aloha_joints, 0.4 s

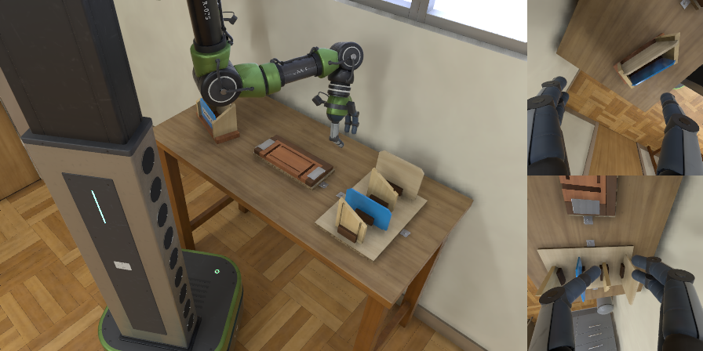R joints 59 -3 99 -25 -112 -37, 230 -559 196, 11 -25 -96, 90 -38 21, 43, tips 0 -29 145, 12 31 146, -12 31 146. L joints -29 46 34 20 -115 31, 562 -79 254, 0 0 -100, -100 0 0, 126, tips 0 75 145, 12 -74 147, -12 -74 147. Torso joints 816. Base. Camera -771 -526 968, 71 15 -69, 19 -98 -1
[-0.498, 0.801, 0.600, 0.346, -2.012, 0.547, 1.00, 0.000, 0.075, 0.145, 0.012, -0.074, 0.147, -0.012, -0.074, 0.147, 1.025, -0.060, 1.726, -0.440, -1.959, -0.649, 0.34, 0.000, -0.029, 0.145, 0.012, 0.031, 0.146, -0.012, 0.031, 0.146, 0.816, 0.000, 0.000, 0.000]

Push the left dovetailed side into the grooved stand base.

[-0.497, 0.800, 0.602, 0.346, -2.013, 0.547, 1.00, 0.000, 0.075, 0.145, 0.012, -0.074, 0.147, -0.012, -0.074, 0.147, 1.175, 0.204, 1.325, -0.583, -1.930, -0.648, 0.32, 0.000, -0.028, 0.145, 0.012, 0.029, 0.147, -0.012, 0.029, 0.147, 0.816, 0.000, 0.000, 0.000]
